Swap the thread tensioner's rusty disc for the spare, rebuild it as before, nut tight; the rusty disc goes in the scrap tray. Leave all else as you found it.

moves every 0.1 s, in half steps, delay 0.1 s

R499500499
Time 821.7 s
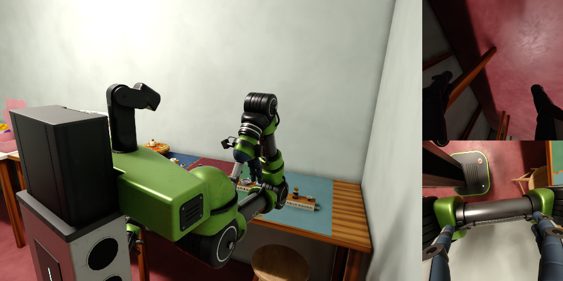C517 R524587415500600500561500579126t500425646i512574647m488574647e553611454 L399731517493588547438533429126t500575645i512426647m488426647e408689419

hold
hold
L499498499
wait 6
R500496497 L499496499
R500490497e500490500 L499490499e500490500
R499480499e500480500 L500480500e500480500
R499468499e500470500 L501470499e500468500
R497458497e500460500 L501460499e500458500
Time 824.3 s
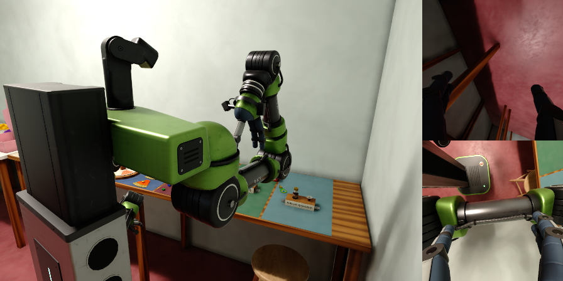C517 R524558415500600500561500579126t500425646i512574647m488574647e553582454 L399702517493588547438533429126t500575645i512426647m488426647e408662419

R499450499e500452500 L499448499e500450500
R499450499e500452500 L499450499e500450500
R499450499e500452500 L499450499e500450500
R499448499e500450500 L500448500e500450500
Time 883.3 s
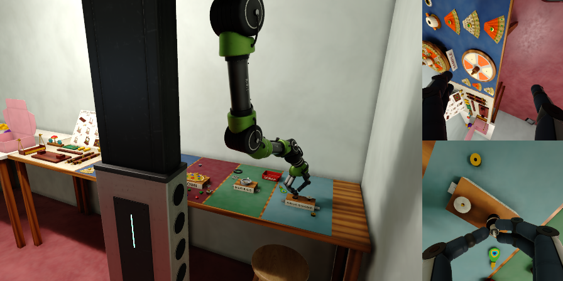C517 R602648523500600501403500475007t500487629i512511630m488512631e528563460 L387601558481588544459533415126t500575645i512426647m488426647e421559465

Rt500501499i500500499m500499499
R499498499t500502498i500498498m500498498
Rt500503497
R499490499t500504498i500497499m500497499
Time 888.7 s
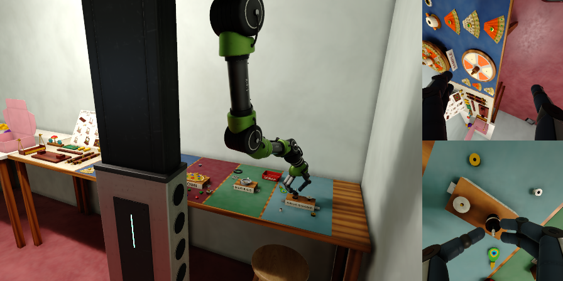C517 R601648523500600500403500475021t500480629i512519631m488519630e528563460 L387601558481588544459533415126t500575645i512426647m488426647e421559465

hold
hold
hold
hold
R499500499499502499500
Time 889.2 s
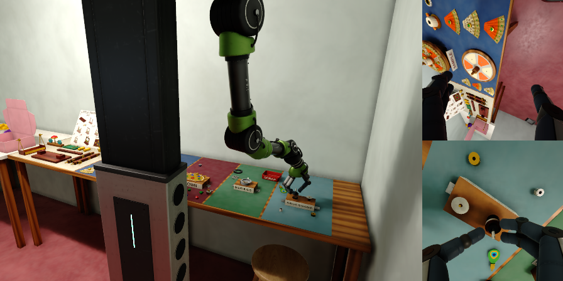C517 R601649523500600501403500475021t500480629i512519631m488519630e528563460 L387601558481588544459533415126t500575645i512426647m488426647e421559465

Rt500504500i500496500m500496500
Rt500505500i500495500m500495500
Rt500505500i500495500m500495500
Rt500505500i500495500m500495500
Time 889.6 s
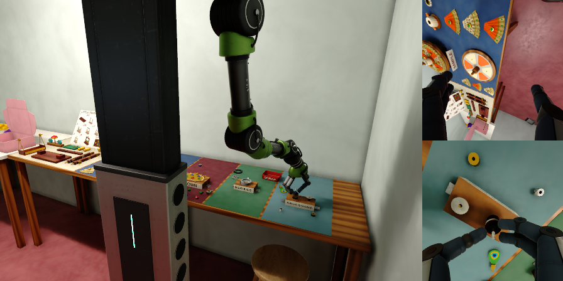C517 R601649523500600500403500476014t500484629i512515631m488515631e528563461 L387601558481588544459533415126t500575645i512426647m488426647e421559465

Rt500505500i500495500m500495500
Rt500505500i500495500m500495500
Rt500505500i500495500m500495500
Rt500501500i500499500m500495500
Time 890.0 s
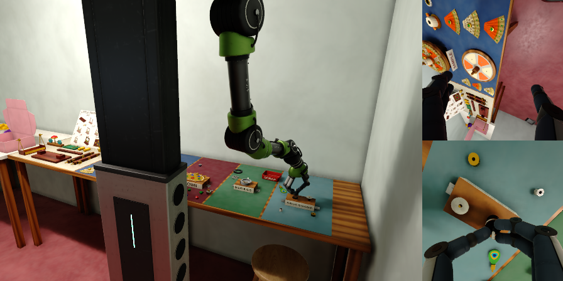C517 R601649523500600500403500476004t500489630i512510631m488510631e528563460 L387601558481588544459533415126t500575645i512426647m488426647e421559465

Rt500502499i500498499m500498499
Rt500503498i500497498m500498498
Rt500503497i500496497
R499494499t500505497i500494497m500497498
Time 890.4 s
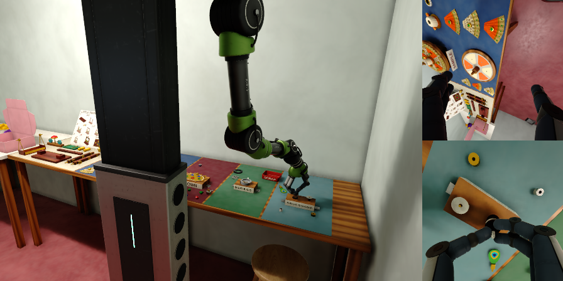C517 R601649523500600500403500476001t500491629i512510631m488508630e528563461 L387602558481588544459533415126t500575645i512426647m488426647e421559465

R499486499t500504498i500495497m500498499
R499472499
R499464499i500494497m500500501
R497458497
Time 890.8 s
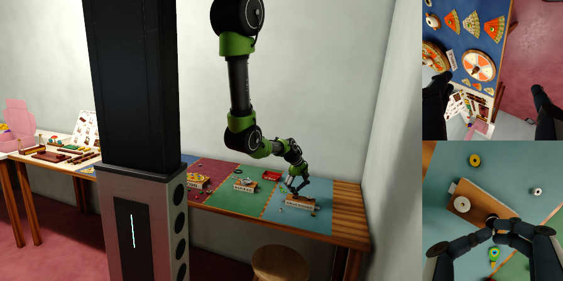C517 R601646523500600500403500476000t500491629i512510631m488506629e527563460 L387601558481588544459533415126t500575645i512426647m488426647e421559465

R497458491
R492468469
R485482439
R475502409
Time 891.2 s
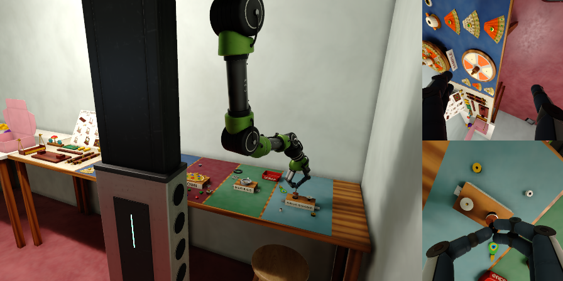C517 R601640520500600500403500476000t500491629i512510631m488506630e525563457 L387601558481588544459533415126t500575645i512426647m488426647e421559465

R471520394t500505498
R472550404i500493496
R478576424
R489590455t500505497
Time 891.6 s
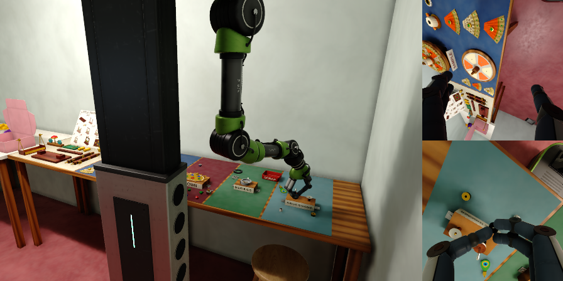C517 R596647502500600500403500476000t500491629i512510632m488507630e514563447 L387601558481588544459533415126t500575645i512426647m488426647e421559465

R494588477
R499566493m500499499
R499544499t500506496i500492495
R500526500
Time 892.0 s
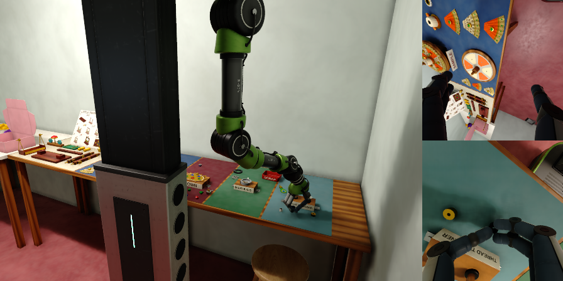C517 R595659499500600500403500476000t500491629i512510632m488506630e516564449 L387601558481588544459533415126t500575645i512426647m488426647e421559465

R497516500t500504497i500494496
R499508499t500501499i500498499
Rt500499500i500501500m500501500
Rt500497500i500502500m500503500
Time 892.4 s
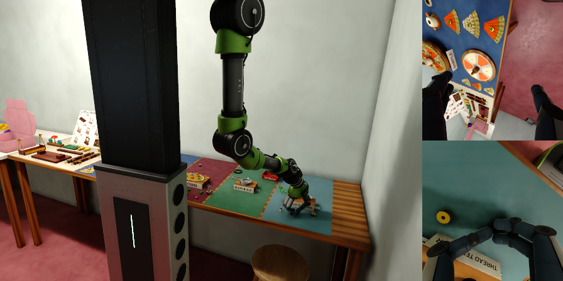C517 R595662500500600500403500476000t500491629i512510631m488506630e518564450 L387601558481588544459533415126t500575645i512426647m488426647e421559465

Rt500496500i500504500m500504500
Rt500495501i500505500m500506501
Rt500491501i500507500m500512502
Rm500513502
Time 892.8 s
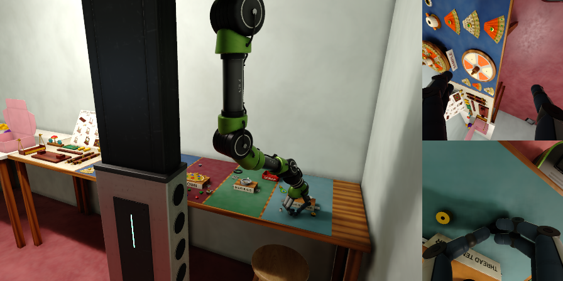C517 R595662500500600500403500476008t500487629i512514631m488510629e518564450 L387601558481588544459533415126t500575645i512426647m488426647e421559465

Ri500503499m500513501
Rm500507501
Rm500500501
Rm500497500
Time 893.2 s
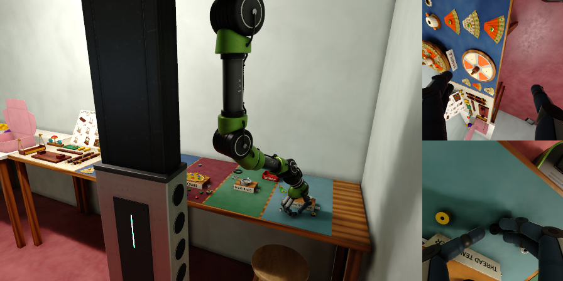C517 R595662499500600500403500476023t500480630i512518631m488522631e518564450 L387601558481588544459533415126t500575645i512426647m488426647e421559465

hold
hold
R499484499t500496500i500505500m500503500
R499466499t500494500i500507500m500506500
R500440500
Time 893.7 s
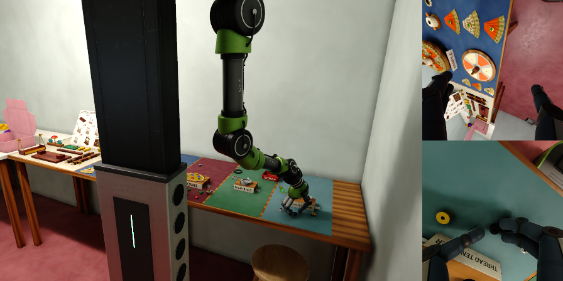C517 R595661500500600500403500476025t500478630i512520630m488521631e517564449 L387601558481588544459533415126t500575645i512426647m488426647e421559465

R500422506
R504414521m500501500
R510414544
R518426569
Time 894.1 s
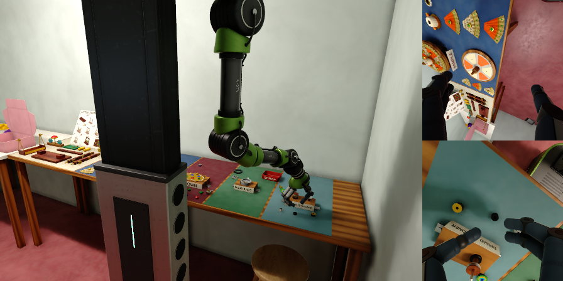C517 R595649501501600500403501476034t500474630i512525631m488525631e514563447 L387601558481588544459533415126t500575645i512426647m488426647e421559465

R522440591
R525460596
R522482588
R515516558
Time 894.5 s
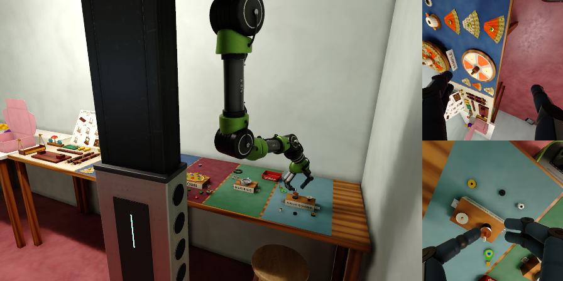C517 R600638517501600500403501476034t500474630i512525631m488525631e523563455 L387601558481588544459533415126t500575645i512426647m488426647e421559465

R508544531
R501558510
R499554501
R499542499
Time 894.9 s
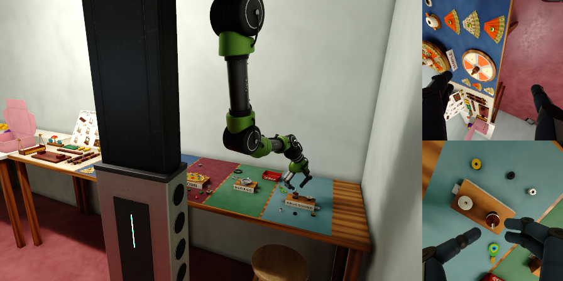C517 R601645523500600500403500476034t500474630i512525631m488525631e527563460 L387601558481588544459533415126t500575645i512426647m488426647e421559465

R499528499
R499514499
hold
hold
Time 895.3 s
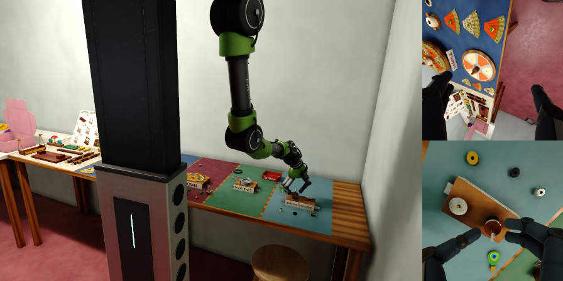C517 R601650523500600500403500476034t500474630i512525631m488525631e528563461 L387601558481588544459533415126t500575645i512426647m488426647e421559465

hold
R500498497
Rt500505500i500496500m500496500
Ri500495500m500495500
Rt500505500i500495500m500495500
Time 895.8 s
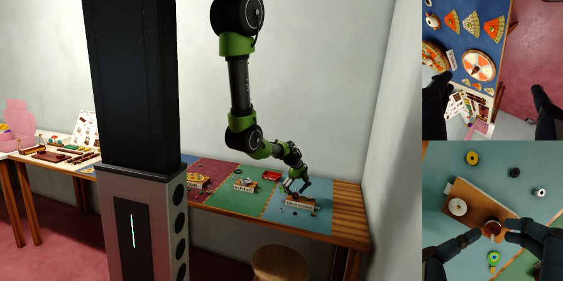C517 R601650523500600500403500476030t500476630i512524631m488524631e528563461 L387601558481588544459533415126t500575645i512426647m488426647e421559465

Rt500505500i500495500m500495500
Rt500505500i500495500m500495500
Rt500505500i500495500m500495500
Rt500505500i500495500m500495500
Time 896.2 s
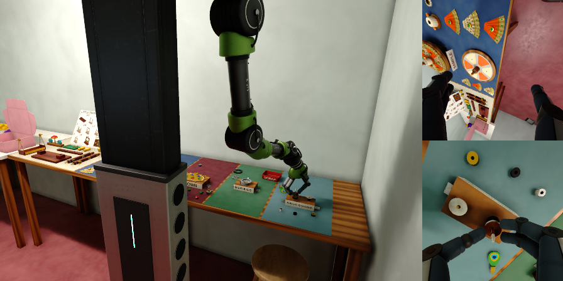C517 R601650523500600500403500476018t500482630i512518631m488518631e528563461 L387601558481588544459533415126t500575645i512426647m488426647e421559465

Rt500501500i500495500m500495500
Ri500495500m500500499
Rt500501499i500500499m500499499
Rt500504498i500499499m500498499
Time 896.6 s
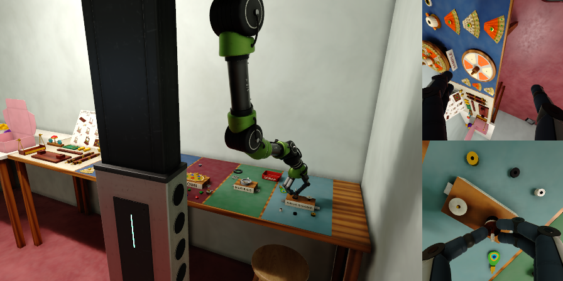C517 R601650523500600500403500476012t500484630i512514631m488515630e528563461 L387602558481588544459533415126t500575645i512426647m488426647e421559465

Rm500498499
Rt500502499m500499500
R499494499t500502499
R499486499500498500500
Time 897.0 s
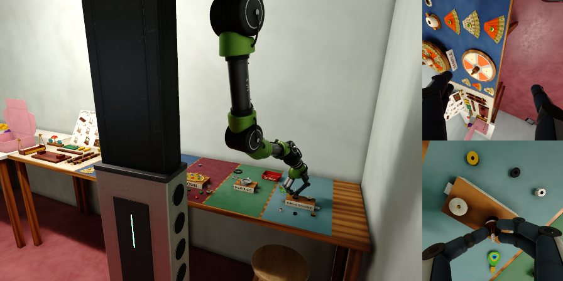C517 R601650523500600500403500476012t500485629i512514630m488515631e528563461 L387601558481588544459533415126t500575645i512426647m488426647e421559465

R499474499
R499464499
R500458497
R499454501
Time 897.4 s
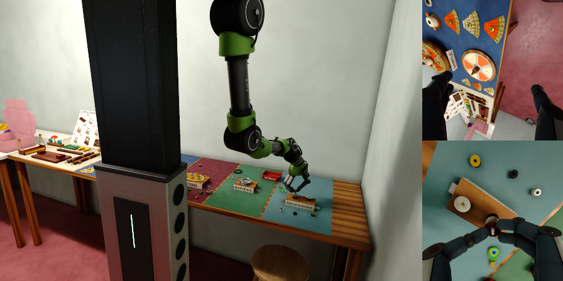C517 R601646523500600500403500475012t500485629i512514631m488515631e527563460 L387601558481588544459533415126t500575645i512426647m488426647e421559465

R497442508501502501500
R494430525503506500500
R490432552508516500500
R485442579513528499500
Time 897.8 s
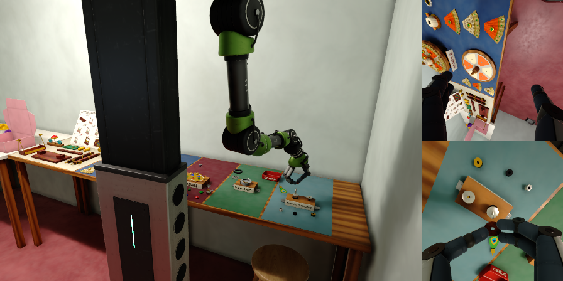C517 R601635526500600501403501477012t500485629i512514631m488515631e526563459 L387601558481588544459533415126t500575645i512426647m488426647e421559465

R481456603517536497500
R478464614517538497500
R477470621518538499500
R477470621518538499500
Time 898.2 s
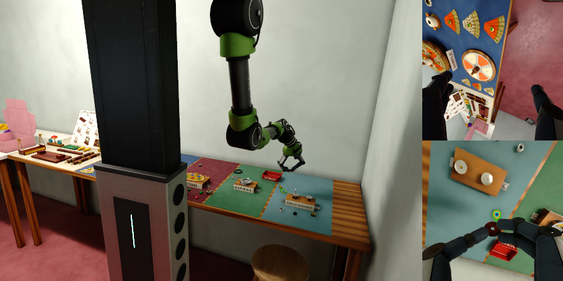C517 R597627547503599512400503501012t500485629i512514631m488515631e530561469 L387601558481588544459533415126t500575645i512426647m488426647e421559465

R477470621520540497500
R477470621520540497500
R475470623520540497500
R475470620520538497500
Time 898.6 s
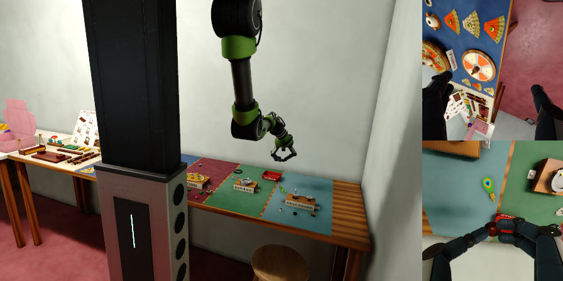C517 R594623566508598520403503522012t500485629i512514631m488515631e534558480 L387601558481588544459533415126t500575645i512426647m488426647e421559465

R478472614518536499500
R480474605516534499500
R484478581513526499500
R487484555510518499500
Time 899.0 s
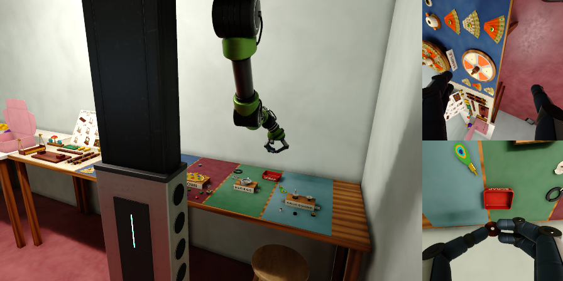C517 R590619586515595528410501543012t500485629i512514631m488515631e536549497 L387602559481588544459533415126t500575645i512426647m488426647e421559465

R493490527506510500500
hold
hold
hold
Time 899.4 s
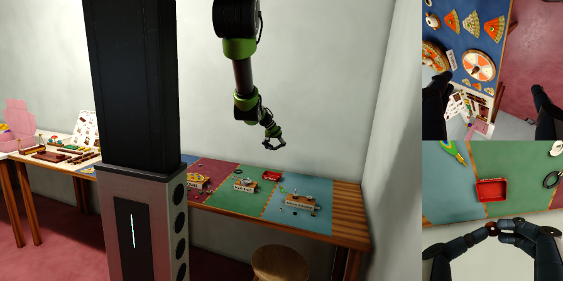C517 R589617592517594530413500549012t500485629i512514631m488515631e537545504 L387601558481588544459533415126t500575645i512426647m488426647e422559465

R500498500
hold
hold
R500500497
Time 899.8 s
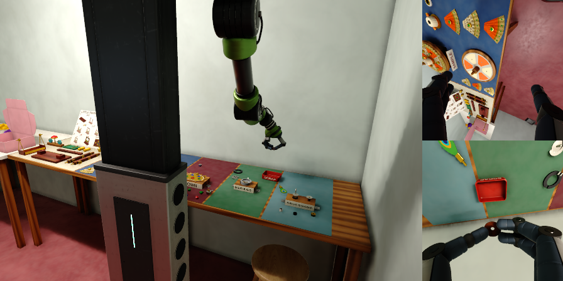C517 R589617592517594530413500549012t500485629i512514631m488515631e537545504 L387602558481588544459533415126t500575645i512426647m488426647e421559465

R500506497e501506501 L500506497e499508501
R499518496e501520501 L500520497e499520501
R500534497e500534503 L500536497e499536501
R499550499e501544504 L499550499e499546501
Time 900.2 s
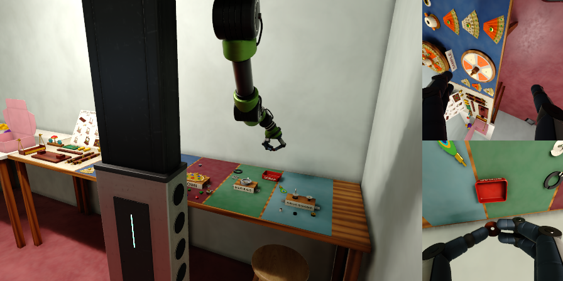C517 R589619592516594530413500549012t500485629i512514631m488515631e537546504 L387604558481588544459533415126t500575645i512426647m488426647e421561465

R499560499e503546506 L499560499e500552500
R499560499e501548504 L499560499e500552500
R499554499e500548503 L500556497e500552500
R500548497e500550503 L500550497e499552501
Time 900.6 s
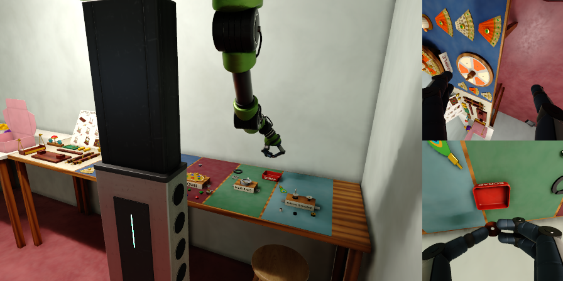C517 R589631592516594530413500549012t500485629i512514631m488515631e537556505 L387615558481588544459533415126t500575645i512426647m488426647e422571465

R500546497e501550501 L500548497e499552501
R500550497e500550503 L499550499e499552501
R499548499e500550503 L499548499e500552503
R499550499e500550503 L499550499e500552503
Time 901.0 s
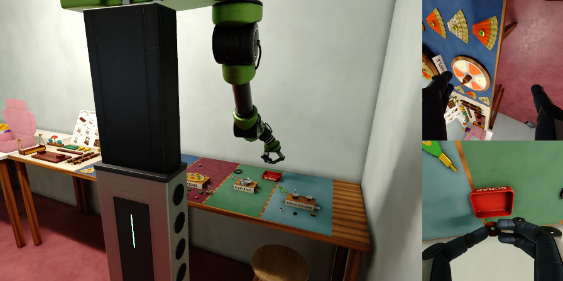C517 R589639592516594530413500549012t500485629i512514631m488515631e537563505 L387623558481588544459533415126t500575645i512426647m488426647e422578465

R499548499e500550503 L499550499e499552501
R500546497e501550501 L500548497e499552501
R500536497e500552500 L500538497e500552503
R500522497e499540499 L500524497e499540504
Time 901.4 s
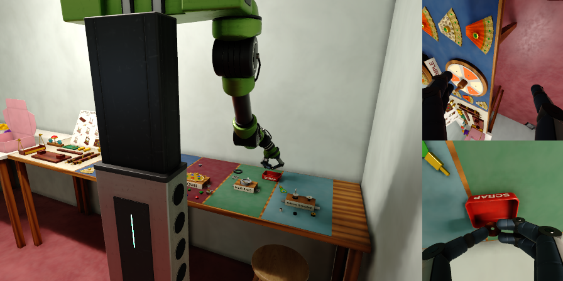C517 R589647592516594530413500549012t500485629i512514631m488515631e537572505 L387632558481588544459533415126t500575645i512426647m488426647e422587465

hold
hold
R499500499
hold
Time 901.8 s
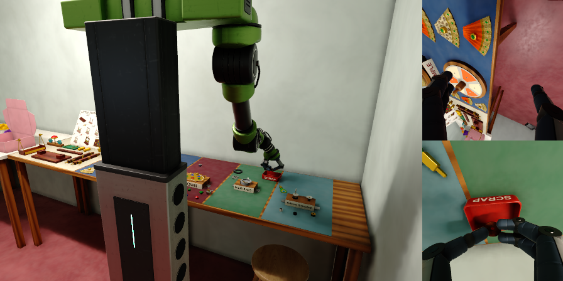C517 R589649592517594530413500549012t500485629i512514631m488515631e537578504 L387634558481588544459533415126t500575645i512426647m488426647e421592465

hold
R501502499
R504510499500498500500
R507520499
R507530501501498499500
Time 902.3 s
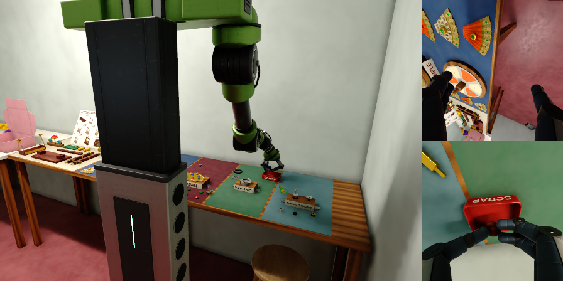C517 R589650592516594530413500549012t500485629i512514631m488515631e537577504 L387634558481588544459533415126t500575645i512426647m488426647e421592465

R508534506
R507534507
R504528507500500500500
R503522506
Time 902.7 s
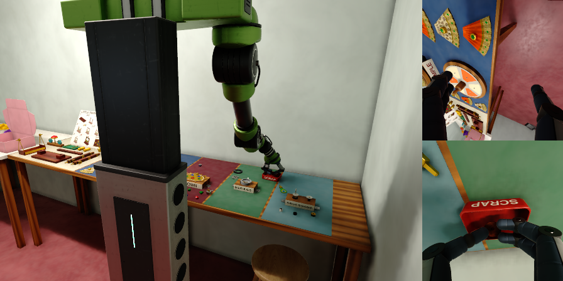C517 R591656593517594530412500548012t500485629i512514631m488515631e539574508 L387634558481588544459533415126t500575645i512426647m488426647e421592465

R500516503i500499499
R500508500t500500499i500500499m500500499
Rt500497500i500502500m500502500
R500500497t500495500i500504500m500504500
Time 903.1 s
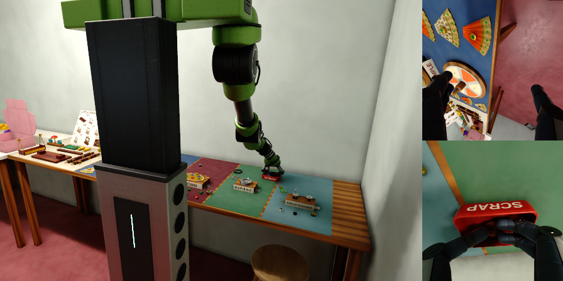C517 R591659594517594530412500548012t500485629i512515630m488515631e540570512 L387634558481588544459533415126t500575645i512426647m488426647e421592465

Rt500495501
hold
hold
hold
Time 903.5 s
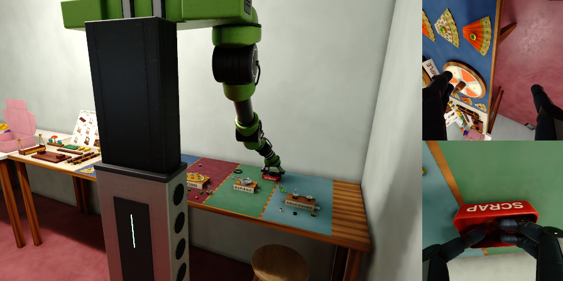C517 R591660594517594530412500548021t500480630i512518630m488519631e540570512 L387634558481588544459533415126t500575645i512426647m488426647e422592465

R499496499 L499498499
R500490497e501490501 L499492499e500492503
R500478497e501478501 L499478499e499480501
R499462496e501462501 L499462499e499464501
R499446496e499454499 L500448497e499454501
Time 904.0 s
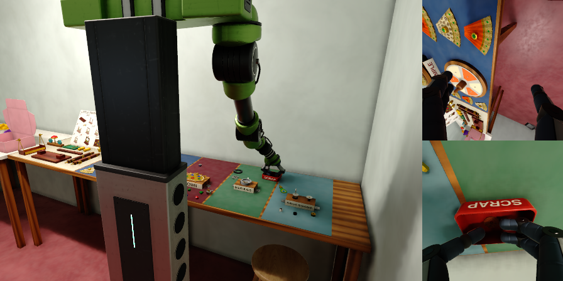C517 R592658594517594530412500548021t500480630i512518630m488519631e540569512 L387632558481588544459533415126t500575645i512426647m488426647e422591465

R499434496e497454494 L500436497e499450504
R499436499e499452496 L500438497e499450504
R499442499e500450500 L499444499e499452504
R499448499e500448503 L499450499e500452503
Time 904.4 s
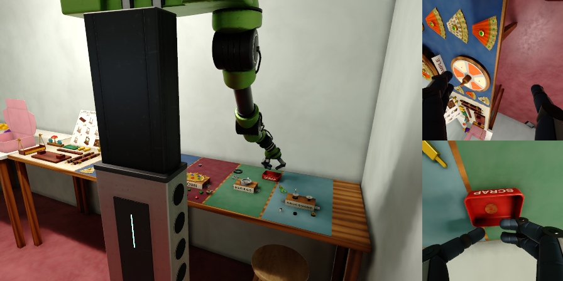C517 R591646594517594530412500548021t500480630i512518630m488519631e540560511 L387620558481588544459533415126t500575645i512426647m488426647e421580465

R499448499e501448501 L500450500e499450501
R500450497e501446504 L500452500e499450501
R500448497e501446504 L500450497e499450501
R500448497e501446504 L500450497e499450501
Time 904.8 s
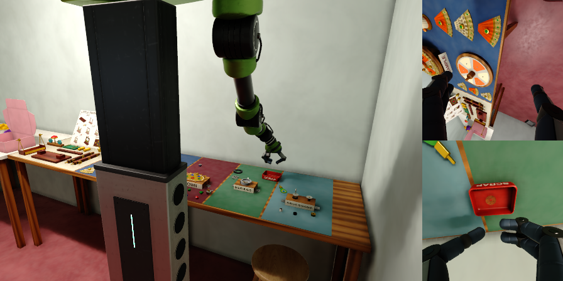C517 R591638594517594530412500548021t500480630i512518630m488519631e540553510 L387613558481588544459533415126t500575645i512426647m488426647e421574465

R500448497e501446504 L500450497e499450501
R500450497e501444504 L499452499e499450501
R499458499e504438510 L499460499e500450500
R499470499e504446513 L499472499e500458500
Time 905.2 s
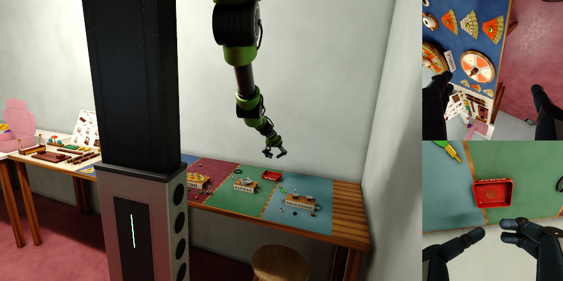C517 R592630594517594530412500548021t500480630i512518630m488519631e540544511 L387604558481588544459533415126t500575645i512426647m488426647e421565465

hold
hold
hold
hold
R504498482497496500500t500494500i500507500m500506500
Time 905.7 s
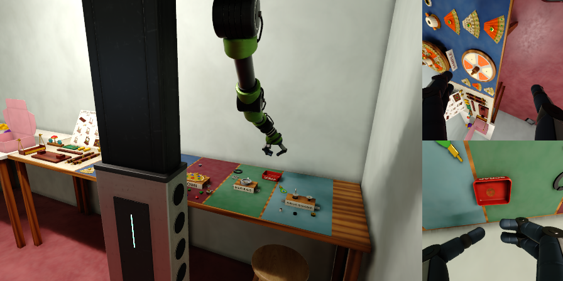C517 R591627594517594530412500548021t500480630i512518630m488519631e540537512 L387602558481588544459533415126t500575645i512426647m488426647e421559465

R509498463496490501500
R520500435493484501500
R526498412490476501500m500503500
R533500394487472501500t500499500
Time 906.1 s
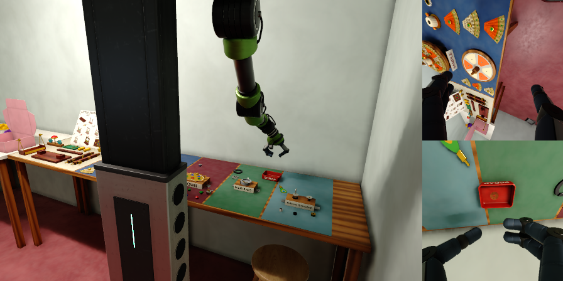C517 R594627587514595528409501542033t500475630i512525630m488524631e539546501 L387602559481588544459533415126t500575645i512426647m488426647e422559465

R536500383484468501500
R537500379484468501500
R537500379484466501500
R537500379484466501500
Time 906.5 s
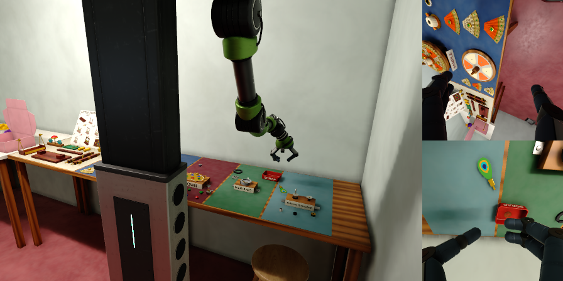C517 R599628570509597523404503526034t500474630i512525630m488525631e538554487 L387602558481588544459533415126t500575645i512426647m488426647e422559465

R537500379484466501500
R536502377484468501500
R536502377483468500500
R537502379483466500500
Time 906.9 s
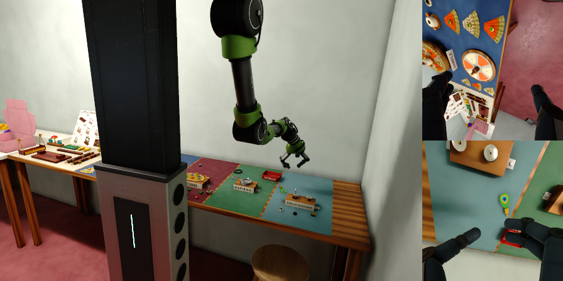C517 R606628548504599515400503506034t500474630i512525630m488525631e535560473 L387602558481588544459533415126t500575645i512426647m488426647e421559465

R536502380484466501500
R535512384483466503500
R530526394484468501500
R523550421489478500500
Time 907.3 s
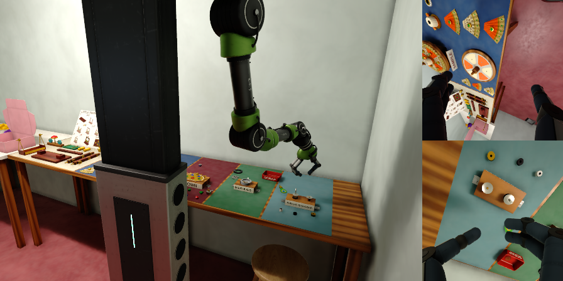C517 R612629527500600505401501485034t500474630i512525630m488525631e532562463 L387602558481588544459533415126t500575645i512426647m488426647e421559465

R513570451493488499500
R506568477
R501552490
R500528497500500500500
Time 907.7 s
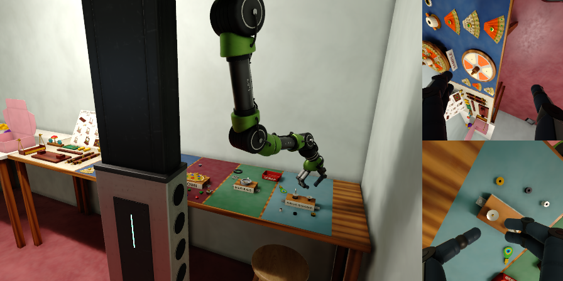C517 R615640516500600500403500475034t500474630i512525630m488525631e532562461 L387602558481588544459533415126t500575645i512426647m488426647e421560465

R499512499
hold
hold
hold
